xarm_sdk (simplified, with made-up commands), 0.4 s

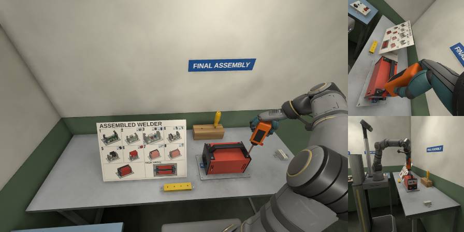R 400 -219 304, 1 -2 -100, 53 85 -1, 36, tips 16 16 104, 17 65 105, 3 64 106. Base. Camera 23 153 716, 77 -5 -64, -7 -100 0
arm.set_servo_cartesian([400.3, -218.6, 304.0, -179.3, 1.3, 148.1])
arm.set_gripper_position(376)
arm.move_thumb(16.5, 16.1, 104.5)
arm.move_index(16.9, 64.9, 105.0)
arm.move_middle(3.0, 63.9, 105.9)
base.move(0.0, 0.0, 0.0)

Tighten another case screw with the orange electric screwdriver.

arm.set_servo_cartesian([400.5, -218.7, 298.8, -179.4, 1.0, 148.0])
arm.set_gripper_position(220)
arm.move_thumb(17.7, 45.2, 94.6)
arm.move_index(16.0, 49.4, 101.3)
arm.move_middle(3.6, 50.7, 102.0)
base.move(0.0, -0.2, 0.0)
